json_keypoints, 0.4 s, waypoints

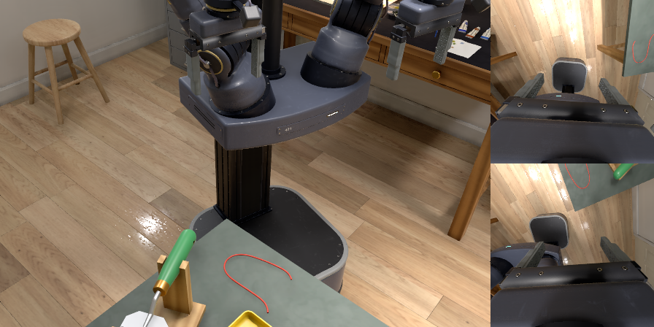R 308 -322 322, 0 0 -100, 0 -100 0, 110. L 447 -5 327, 0 0 -100, 0 -100 0, 110. Base. Camera 980 -698 752, -66 41 -63, 52 85 1
{"right": {"points": [308.2, -322.3, 442.2, 307.9, -257.4, 322.2, 307.9, -387.4, 322.2]}, "left": {"points": [447.4, -4.5, 447.0, 447.0, -69.6, 327.1, 447.0, 60.4, 327.0]}, "base": [0.0, 0.0, 0.000]}

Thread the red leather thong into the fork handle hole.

{"right": {"points": [306.9, -324.2, 442.2, 306.9, -259.1, 322.3, 306.8, -389.1, 322.1]}, "left": {"points": [446.1, -6.4, 447.0, 446.0, -71.3, 327.0, 446.0, 58.7, 327.1]}, "base": [4.7, -83.5, -0.225]}
